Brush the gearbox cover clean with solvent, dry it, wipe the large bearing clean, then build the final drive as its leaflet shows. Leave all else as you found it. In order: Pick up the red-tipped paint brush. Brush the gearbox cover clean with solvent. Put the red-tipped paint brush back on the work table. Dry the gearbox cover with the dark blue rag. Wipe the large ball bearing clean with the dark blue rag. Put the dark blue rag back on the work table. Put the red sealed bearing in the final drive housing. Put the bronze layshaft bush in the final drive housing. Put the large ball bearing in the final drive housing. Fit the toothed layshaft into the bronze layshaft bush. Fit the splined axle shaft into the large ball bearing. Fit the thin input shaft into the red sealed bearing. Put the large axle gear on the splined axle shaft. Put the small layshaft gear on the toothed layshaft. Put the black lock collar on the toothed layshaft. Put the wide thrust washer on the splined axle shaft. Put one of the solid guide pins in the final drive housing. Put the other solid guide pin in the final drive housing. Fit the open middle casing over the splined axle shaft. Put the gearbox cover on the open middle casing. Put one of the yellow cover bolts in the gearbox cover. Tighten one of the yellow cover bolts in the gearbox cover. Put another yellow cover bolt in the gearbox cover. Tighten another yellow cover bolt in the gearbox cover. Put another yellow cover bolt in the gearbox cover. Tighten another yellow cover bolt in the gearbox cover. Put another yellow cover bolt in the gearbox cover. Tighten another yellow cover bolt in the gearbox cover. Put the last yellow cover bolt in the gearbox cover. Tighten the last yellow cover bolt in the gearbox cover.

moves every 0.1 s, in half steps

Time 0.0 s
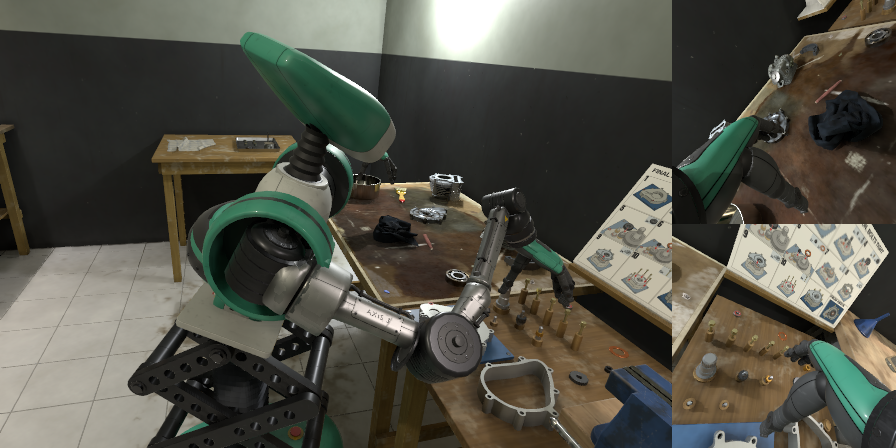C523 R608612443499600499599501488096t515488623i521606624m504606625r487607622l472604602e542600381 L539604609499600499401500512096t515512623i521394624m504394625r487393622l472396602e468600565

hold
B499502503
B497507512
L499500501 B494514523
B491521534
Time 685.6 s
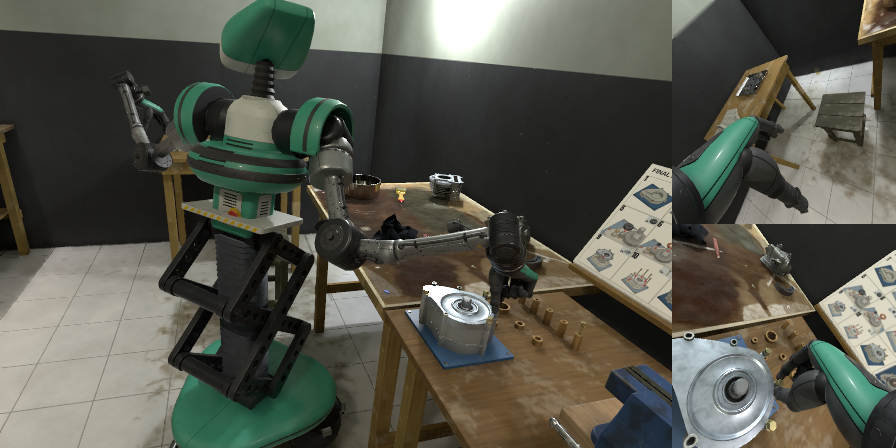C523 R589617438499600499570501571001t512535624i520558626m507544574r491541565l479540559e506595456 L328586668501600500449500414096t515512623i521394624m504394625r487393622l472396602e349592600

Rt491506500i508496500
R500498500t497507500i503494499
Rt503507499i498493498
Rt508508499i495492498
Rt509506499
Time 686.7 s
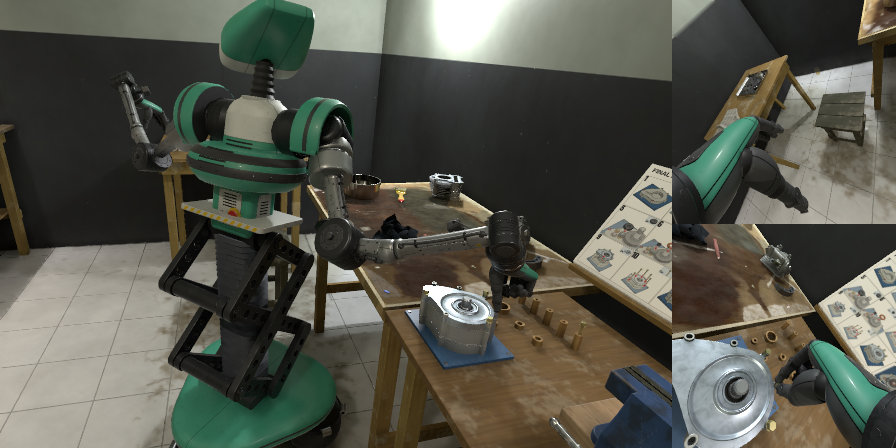C523 R589616438499600499570501571000t512540625i519552626m507544574r491541565l479540559e506595456 L327586668501600500449500414096t515512623i521394624m504394625r487393622l472396602e349592600

Ri498494498
Rt504508497
Rt501499499i499502500
Rt500496500i499505500
Rt498493500i499507500
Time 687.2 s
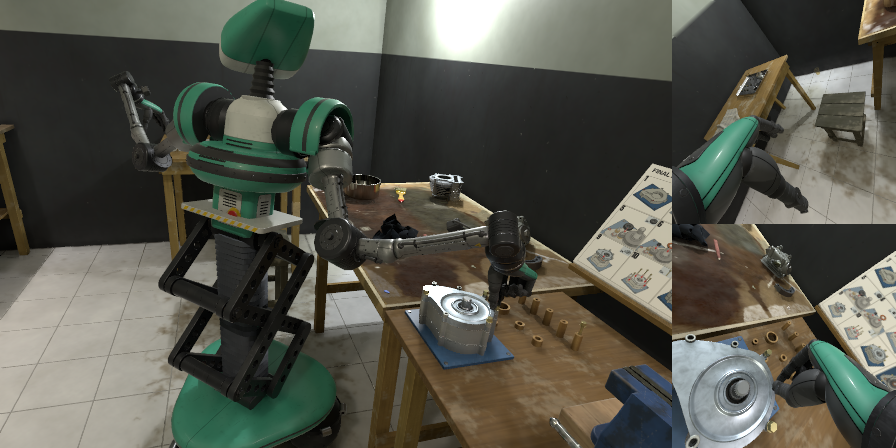C523 R589616439499600499570501571000t519539624i516555626m507544574r491541565l479540559e506595456 L327586668501600499449500414096t515512623i521394624m504394625r487393622l472396602e349592600

Rt497495500i500505500
Rt493498500i504502500
Rt490502500i508498500
Rt490505500i509495500
Rt495507500i505494500
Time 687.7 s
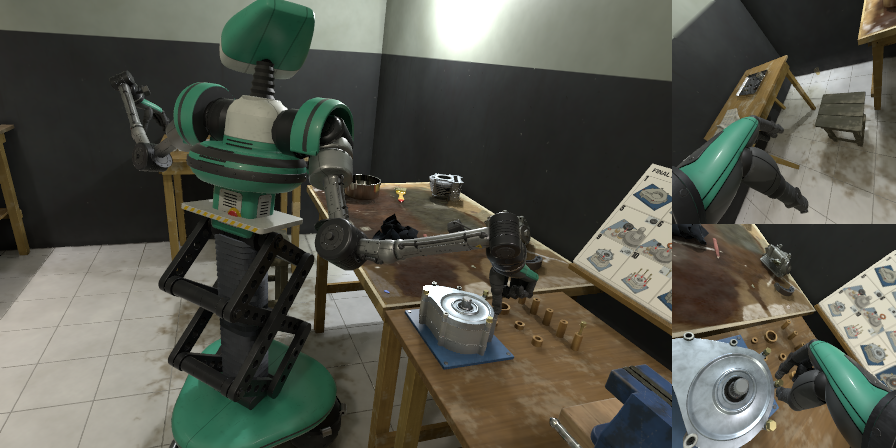C523 R589617438499600499570501571000t508537624i524557626m507544574r491541565l479540559e506595456 L327586668501600500449500414096t515512623i521394624m504394625r487393622l472396602e349592600

R500500500t501507499i500493499
Rt506508499i496492498
Rt508508499i495491498
Rt508505500i497495499
Rt507504499i498497499
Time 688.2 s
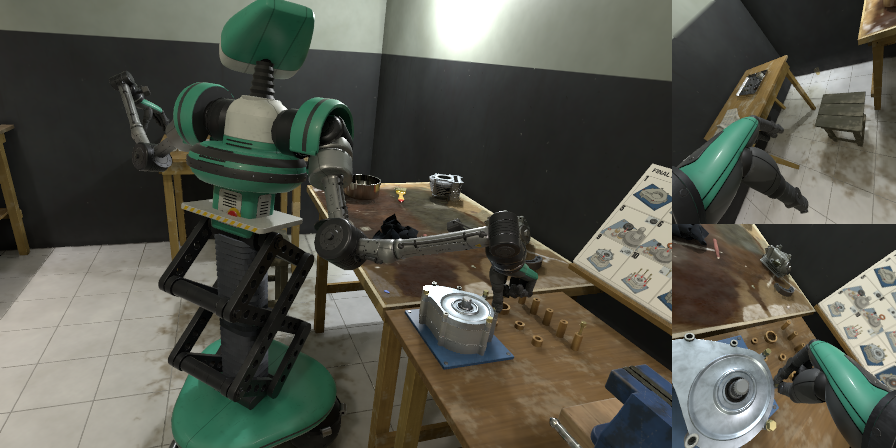C523 R589616438499600499570501571000t510542625i521551626m507544574r491541565l479540559e506595456 L327586668501600500449500414096t515512623i521394624m504394625r487393622l472396602e349592600

hold
Rt507506498i498496498
Ri498496498
Rt507507498i498495498
Rt506508497i498495498
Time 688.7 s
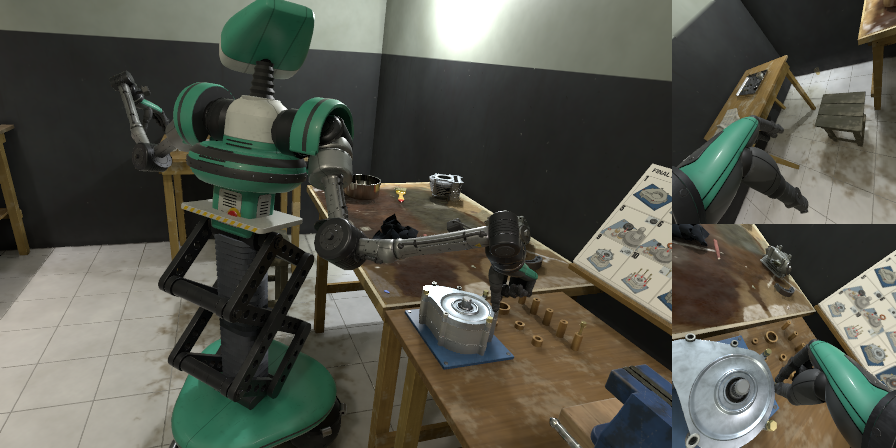C523 R588616438499600500570501571000t515540625i519552626m507544574r491541565l479540559e506595456 L327586668501600500449500414096t515512623i521394624m504394625r487393622l472396602e349592600

hold
hold
Rt498504498i500496498
Rt497497500i500502500
Rt496492501i500507501
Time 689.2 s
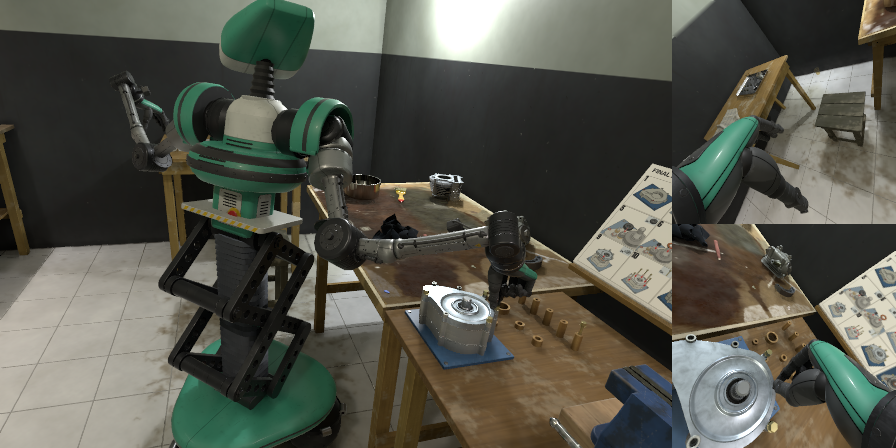C523 R589616439499600500570501571000t520542624i517553625m507544574r491541565l479540559e506595456 L327586668501600499449500414096t515512623i521394624m504394625r487393622l472396602e349592600

hold
Rt496495500
hold
hold
hold
